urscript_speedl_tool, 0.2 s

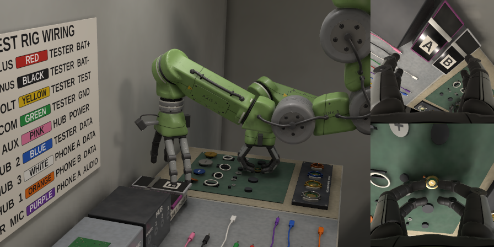R 237 598 1500, 0 100 0, 99 0 -14, 19, tips 18 -18 131, 18 17 130, -18 17 130, -18 -18 130. L -27 480 1218, 0 100 1, -37 -1 93, 126, tips 18 74 147, 18 -74 147, -18 -74 147, -18 74 147. Base. Camera 1412, 1 29 96, 100 -2 0

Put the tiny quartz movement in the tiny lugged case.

speedl(in_tool([0.000, 0.000, 0.000, 0.00, 0.00, 0.00]), a=5) # right
rq_move(236) # right
set_thumb([0.000, 0.026, -0.001]) # right
set_index([0.000, -0.026, -0.001]) # right
set_middle([0.000, -0.026, -0.001]) # right
set_ring([0.000, 0.021, -0.001]) # right
speedl(in_tool([0.000, 0.000, 0.000, 0.00, 0.00, 0.00]), a=5) # left
rq_move(0) # left
set_thumb([0.000, 0.000, 0.000]) # left
set_index([0.000, 0.000, 0.000]) # left
set_middle([0.000, 0.000, 0.000]) # left
set_ring([0.000, 0.000, 0.000]) # left
set_base([0.000, 0.000, 0.00])
